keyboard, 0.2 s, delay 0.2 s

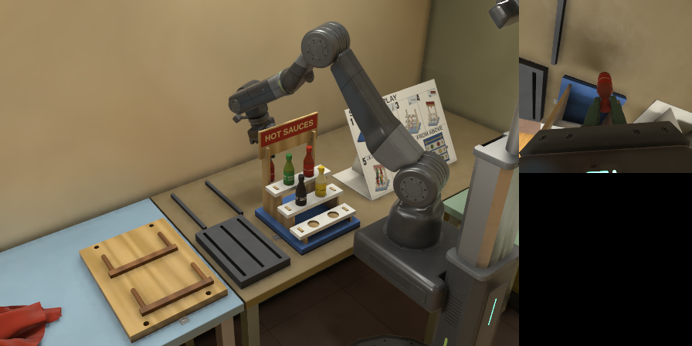R 10 866 1505, 23 97 -11, 44 0 90, 17. Base. Camera 1844, -1 53 85, 100 3 0

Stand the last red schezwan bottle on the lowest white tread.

> a25 r23 s32 q4 x17
